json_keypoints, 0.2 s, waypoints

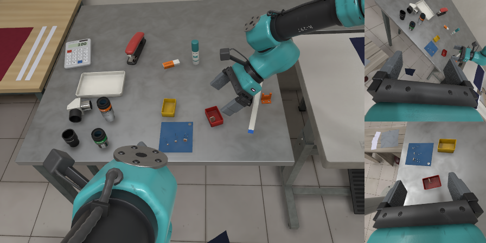R 712 -84 107, 16 75 -65, 97 -23 -3, 94. L 498 236 315, 81 -10 -57, 10 -95 31, 94. Camera 251 211 735, 56 -20 -80, -43 -90 -8
{"right": {"points": [693.6, -174.1, 184.4, 656.8, -71.3, 108.8, 767.6, -97.5, 105.0]}, "left": {"points": [400.3, 248.5, 383.4, 503.6, 182.5, 332.3, 492.4, 290.5, 297.3]}}

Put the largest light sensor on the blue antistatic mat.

{"right": {"points": [705.0, -172.7, 175.4, 660.1, -70.0, 104.0, 773.1, -85.3, 102.1]}, "left": {"points": [400.3, 248.7, 383.4, 503.6, 182.7, 332.3, 492.4, 290.7, 297.4]}}
